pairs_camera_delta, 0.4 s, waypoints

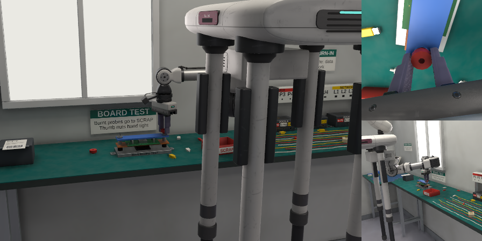R -68 38 1681, 0 97 25, -65 -19 74, 27. Base. Camera 520, 1 -97 -23

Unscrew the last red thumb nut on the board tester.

position x=+1 y=+1 z=-1 rotation rx=-0.1 ry=-17.3 rz=-4.1 grip=-27 | base forward=-1 left=-1 turn_left=+0.0
